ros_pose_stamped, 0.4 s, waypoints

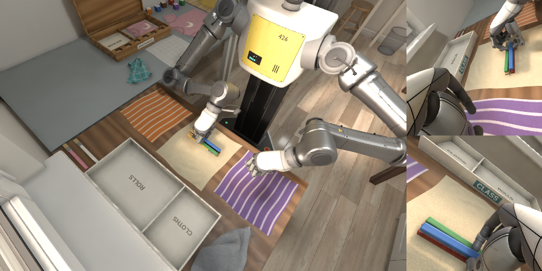R 477 -22 23, 0 0 -100, 100 -4 0, 3, tips 17 37 122, 19 64 122, 7 48 70, -11 45 62. L 497 241 113, 0 0 -100, -58 82 0, 9, tips 17 -32 123, 18 -69 124, 7 -47 80, -11 -44 71. Base. Camera 881 251 774, -46 -32 -83, -64 77 6
right_pose: {position: {x: 0.4766, y: -0.0222, z: 0.0226}, orientation: {x: -0.721, y: -0.693, z: 0.001, w: 0.001}}
right_gripper: {position: 0.0030}
right_thumb: {thumb_x: 0.0174, thumb_y: 0.0368, thumb_z: 0.1222}
right_index: {index_x: 0.0189, index_y: 0.0641, index_z: 0.1225}
right_middle: {middle_x: 0.0066, middle_y: 0.0478, middle_z: 0.0699}
right_ring: {ring_x: -0.0109, ring_y: 0.0446, ring_z: 0.0622}
left_pose: {position: {x: 0.4970, y: 0.2407, z: 0.1130}, orientation: {x: 0.302, y: -0.953, z: 0.001, w: 0.001}}
left_gripper: {position: 0.0095}
left_thumb: {thumb_x: 0.0166, thumb_y: -0.0322, thumb_z: 0.1225}
left_index: {index_x: 0.0181, index_y: -0.0691, index_z: 0.1241}
left_middle: {middle_x: 0.0070, middle_y: -0.0467, middle_z: 0.0799}
left_ring: {ring_x: -0.0108, ring_y: -0.0439, ring_z: 0.0708}
base: {forward: 0.0000, left: 0.0000, turn_left: 0.000}

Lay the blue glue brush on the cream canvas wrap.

right_pose: {position: {x: 0.4767, y: -0.0222, z: 0.0220}, orientation: {x: -0.721, y: -0.693, z: 0.002, w: 0.001}}
right_gripper: {position: 0.0083}
right_thumb: {thumb_x: 0.0169, thumb_y: 0.0342, thumb_z: 0.1221}
right_index: {index_x: 0.0180, index_y: 0.0694, index_z: 0.1233}
right_middle: {middle_x: 0.0066, middle_y: 0.0478, middle_z: 0.0698}
right_ring: {ring_x: -0.0109, ring_y: 0.0444, ring_z: 0.0621}
left_pose: {position: {x: 0.4971, y: 0.2408, z: 0.1130}, orientation: {x: 0.302, y: -0.953, z: 0.001, w: 0.001}}
left_gripper: {position: 0.0094}
left_thumb: {thumb_x: 0.0169, thumb_y: -0.0329, thumb_z: 0.1225}
left_index: {index_x: 0.0180, index_y: -0.0691, index_z: 0.1240}
left_middle: {middle_x: 0.0070, middle_y: -0.0467, middle_z: 0.0800}
left_ring: {ring_x: -0.0108, ring_y: -0.0438, ring_z: 0.0702}
base: {forward: 0.0000, left: 0.0003, turn_left: 0.000}
